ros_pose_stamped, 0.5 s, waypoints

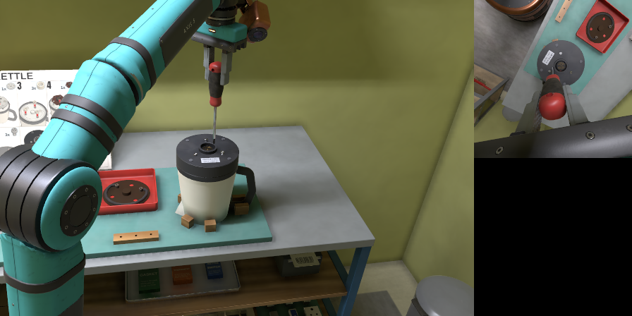R 362 -513 416, 0 0 -100, 94 35 0, 31. Base. Camera -412 10 811, 67 -51 -54, -57 -82 7
pose: {position: {x: 0.3623, y: -0.5134, z: 0.4164}, orientation: {x: -0.569, y: -0.823, z: 0.001, w: 0.002}}
gripper: {position: 0.0310}
base: {forward: 0.0000, left: 0.0000, turn_left: 0.000}

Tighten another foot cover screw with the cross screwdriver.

pose: {position: {x: 0.3537, y: -0.5320, z: 0.4167}, orientation: {x: -0.019, y: -1.000, z: 0.000, w: -0.001}}
gripper: {position: 0.0216}
base: {forward: 0.0000, left: -0.0001, turn_left: 0.000}
